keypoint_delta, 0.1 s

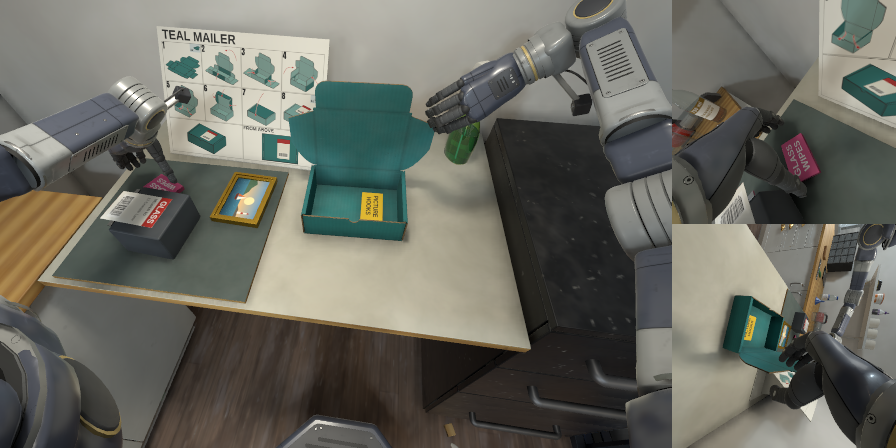R 212 354 536, -42 70 58, -71 14 -69, 40, tips 15 20 124, 21 75 125, 4 75 125, -13 75 122, -27 76 109. L -418 501 551, 0 100 0, 85 0 -53, 96, tips 15 10 124, 21 -104 125, 4 -105 126, -13 -105 122, -27 -100 105. Base. Head 8 52. Camera 1472, 0 79 61, 100 0 0

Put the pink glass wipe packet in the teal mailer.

R500500500503499503497501497t500500500m500501501r500500500l500500500 L500508500t500500500i500500500m500500500r500500500l499498499 B500500500 E500500
